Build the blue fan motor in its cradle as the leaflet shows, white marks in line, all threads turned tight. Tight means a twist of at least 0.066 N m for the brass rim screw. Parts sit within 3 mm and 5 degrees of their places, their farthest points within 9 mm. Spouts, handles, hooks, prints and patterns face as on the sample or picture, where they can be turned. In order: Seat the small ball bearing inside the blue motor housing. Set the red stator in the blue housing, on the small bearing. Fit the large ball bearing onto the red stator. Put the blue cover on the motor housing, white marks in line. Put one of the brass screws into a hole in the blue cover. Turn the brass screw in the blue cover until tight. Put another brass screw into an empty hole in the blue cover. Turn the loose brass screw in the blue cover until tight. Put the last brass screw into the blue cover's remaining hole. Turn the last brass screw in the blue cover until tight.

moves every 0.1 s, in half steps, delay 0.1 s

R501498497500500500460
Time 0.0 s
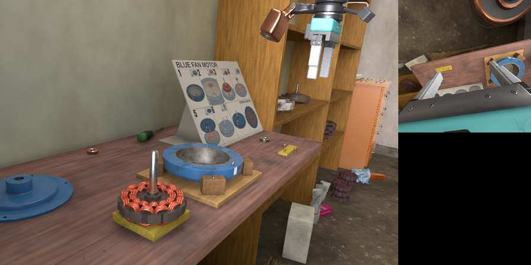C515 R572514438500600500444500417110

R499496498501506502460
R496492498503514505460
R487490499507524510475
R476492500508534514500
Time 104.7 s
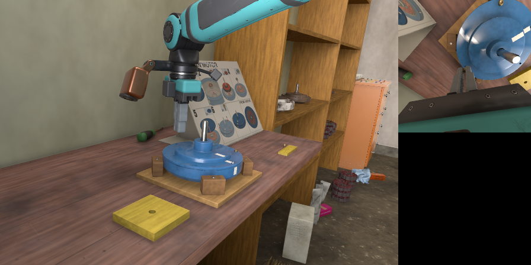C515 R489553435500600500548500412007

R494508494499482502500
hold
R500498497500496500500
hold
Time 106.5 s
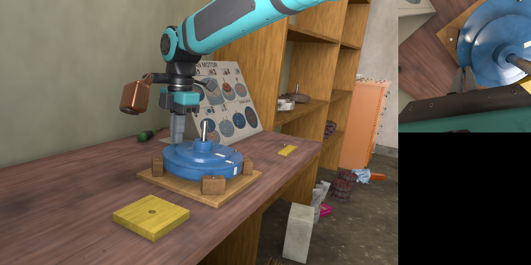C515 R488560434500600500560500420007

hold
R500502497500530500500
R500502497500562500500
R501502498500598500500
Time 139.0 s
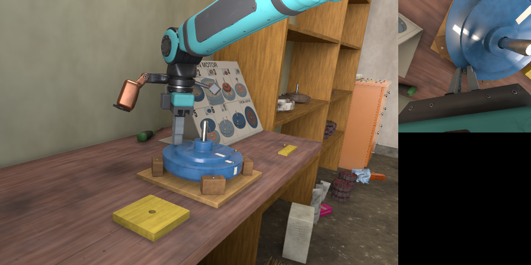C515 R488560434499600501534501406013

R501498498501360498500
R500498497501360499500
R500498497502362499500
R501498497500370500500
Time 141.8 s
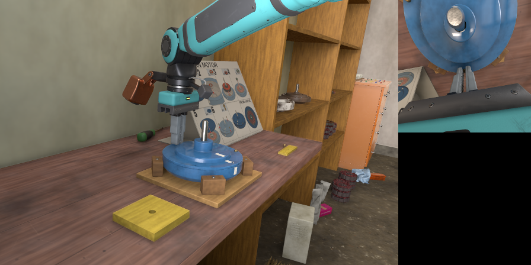C515 R488561434499600500439500421007

R500498497500614500500
R499498497500580500500
R501498498502540501510
R501498498500488500506
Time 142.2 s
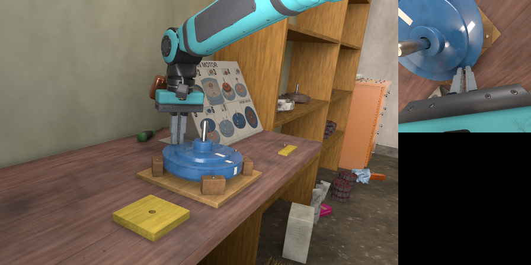C515 R488561434499600500405500467007

R500496498500444500500
R500496498500404500500
R501496498503380499500
R502498496503368499500
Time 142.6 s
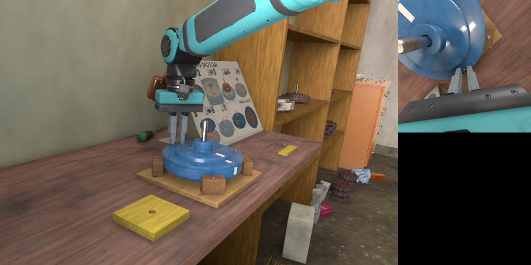C515 R488561434500600500410500457013

R501498496501362498500
R500498497500360500500
R501496497500360500500
R501496497500360500500
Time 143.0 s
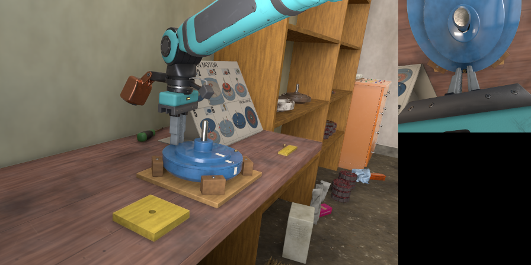C515 R488561434500600501461501408013

R502496498500360500500
R500498498500358498500
R500498498500358498500
R501498498501358498500
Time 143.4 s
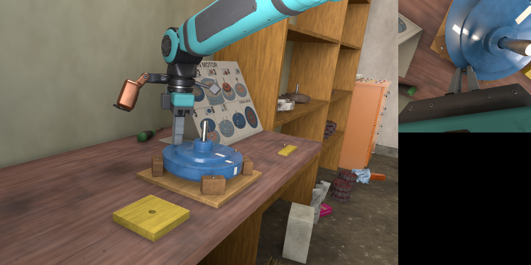C515 R488560434499600501534501406013

R501498498501360498500
R501498499501360499500
R500498497502362499500
R499496498502370499500
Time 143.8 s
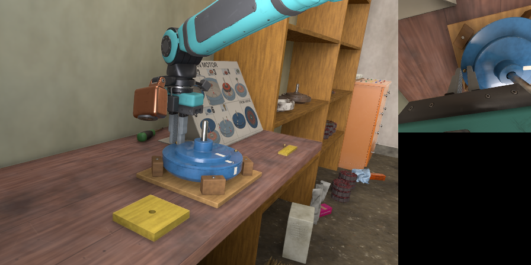C515 R488561434499600501584501446013

R499496498499386498500
R500496498500420498500
R500498498500454498500
hold
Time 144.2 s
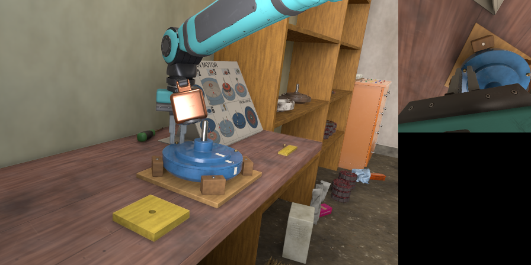C515 R488560434499600501599501516013

hold
hold
hold
R500498498500532502487
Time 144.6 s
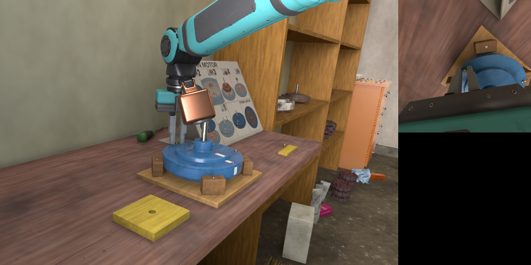C515 R488561434500600501597500525013

R500496498500564502500
R500496498500600502500
R500496498500620502500
R500496498500634502500
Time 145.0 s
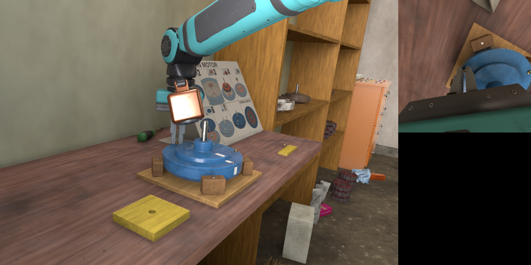C515 R488561434500600501600500500007

R500496498500638502500
R501496497499640503500
R501496497499640503500
R500496497500640503500
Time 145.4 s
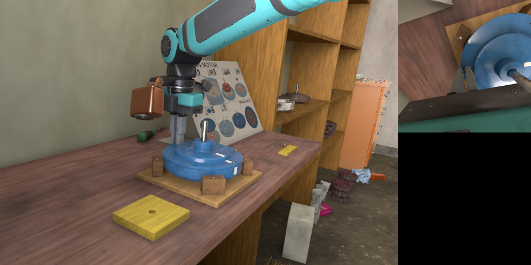C515 R488561434500600501575501434007

R500496497499640502500
R499496497499640502500
R501496498499642502500
R500496498500642502500
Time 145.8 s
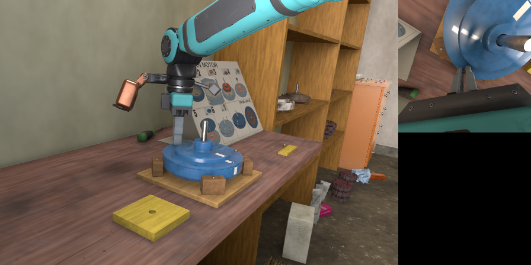C515 R488561434500600500510500400007

R500496498500642502500
R499496498500640500500
R501496497500638500500
R500496497500630500500
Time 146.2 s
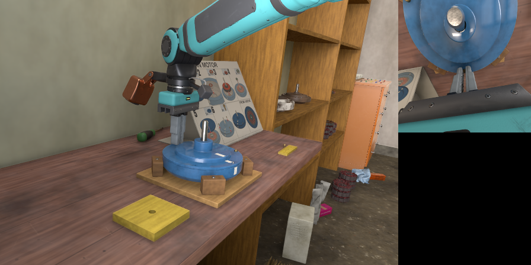C515 R488561434499600500439500421007

R500496497501614501500
R499496497502580501500
R501496498500540500510
R501496498500488500506
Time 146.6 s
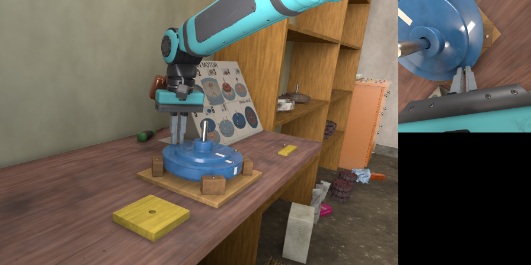C515 R488561434499600501404499472007

R500496498500444500500
R500498498502404499500
R501498498503380499500
R500498496501368498500
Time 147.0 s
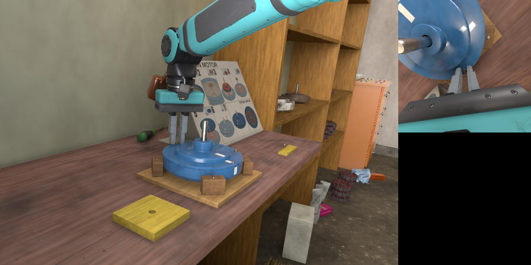C515 R488560434499600500407499463013

R500498497500362500500
R500498497500360500500
R502496499500360500500
R501496497502360499500
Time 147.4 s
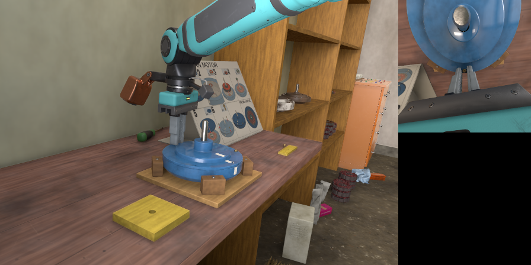C515 R488561434500600501452500412013

R502496498502360500500
R500498498500358498500
R500498498500358498500
R501498498501358498500
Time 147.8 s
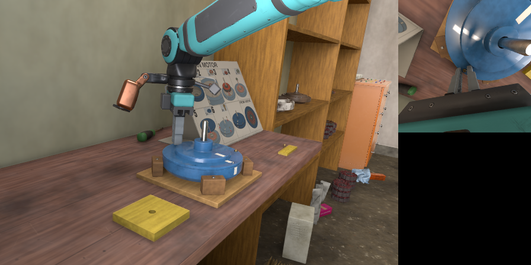C515 R488560434499600501534501406013

R501498498501360498500
R500496497501360499500
R500498497500362497500
R501498497499370498500
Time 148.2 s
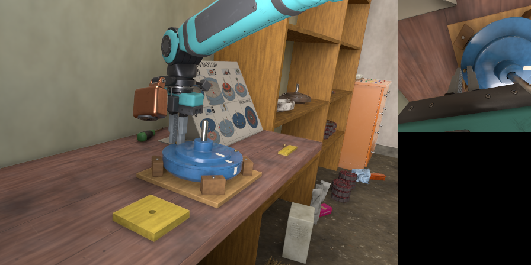C515 R488561434499600501589501455013

R501498498499384498500
R500496498500420500500
R500496498500454500500
hold
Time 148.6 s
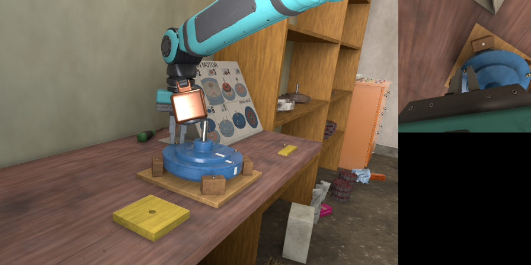C515 R488561434499600500599501517013

hold
hold
hold
R500498498500532500487
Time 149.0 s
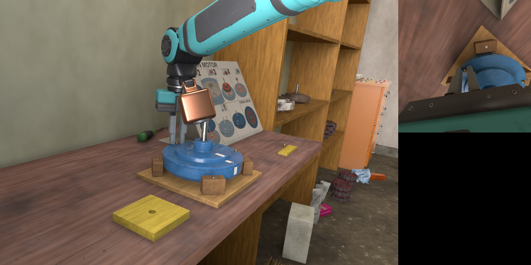C515 R488560434499600500597501525013

R500498498500564500500
R500498498500600500500
R500498498500622500500
R500498498500634502500
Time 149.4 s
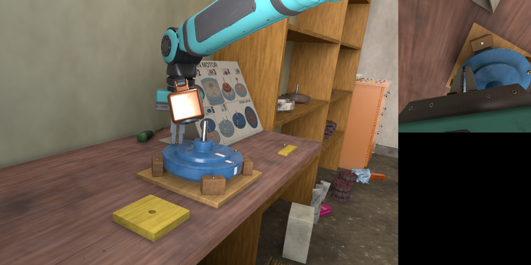C515 R488560434499600500600500507006

R500498498500638502500
R501498497501640502500
R501498497499640503500
R500498497500640503500
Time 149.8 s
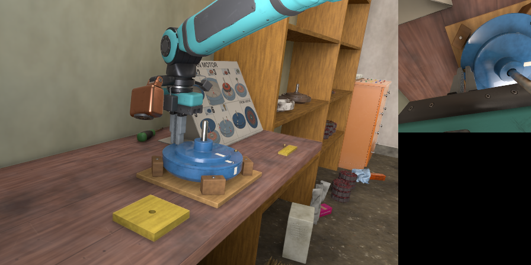C515 R488560434500600500575500434006

R500498497500640503500
R499498497499640502500
R501498498499640502500
R500498498500640502500
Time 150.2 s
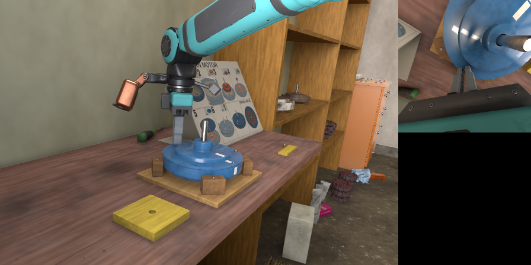C515 R488560434500600500519500402006

R500498498500642500500
R499498498500642500500
R501498497500640500500
R500498497501630502500
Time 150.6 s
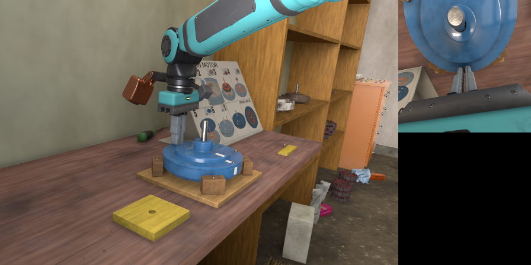C515 R488561434499600500439500421006

R500498497501614501500
R499498497500580500500
R501498498500540500510
R501498498500488500507
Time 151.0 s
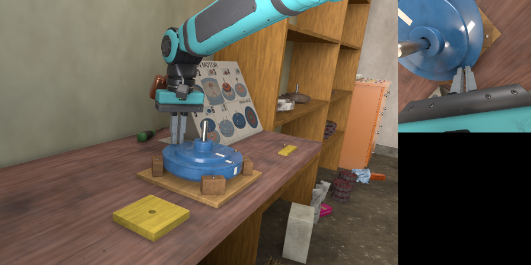C515 R488561434499600501404499472006

R500498498500442500500
R500496498502404499500
R501496496503380499500
R500496496501368498500
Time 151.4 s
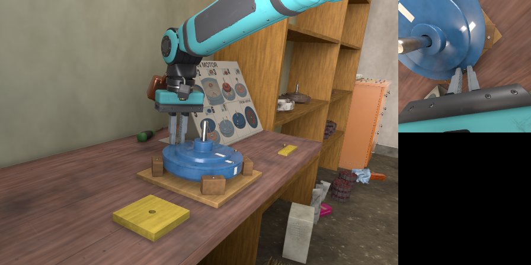C515 R488561434499600500410500456013

R500498497500362500500
R500498497500360500500
R502498499500360500500
R501496497502360499500
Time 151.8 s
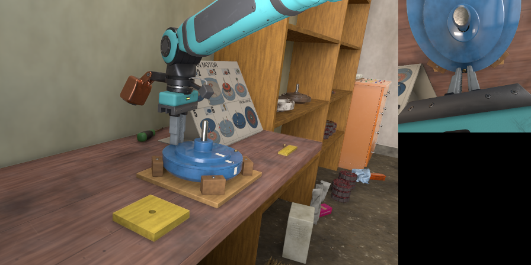C515 R488561434500600501461500408013

R502496498502360500500
R500496498500360498500
R500498498500360498500
R501498498501358498500
